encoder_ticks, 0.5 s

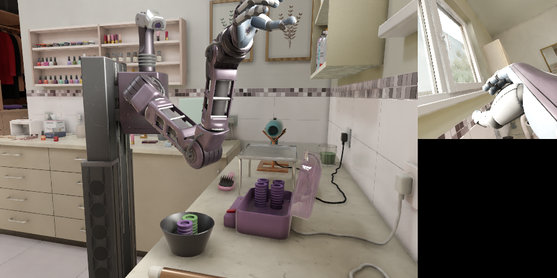R joints 47 31 34 107 -27 -55 56, 427 -606 477, 76 -64 -12, -45 -65 61, 37, tips 13 18 104, 18 66 105, 3 69 105, -10 70 102, -23 71 92. Torso joints 661. Camera 320 -1106 339, -3 99 -15, 100 3 0
2588,2400,2440,3271,1739,1427,2685,37,13,18,104,18,66,105,3,69,105,-10,70,102,-23,71,92,661

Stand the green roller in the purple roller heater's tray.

2432,2568,2462,3198,2009,1498,2547,48,13,9,104,18,69,105,3,69,105,-10,70,102,-23,72,92,661
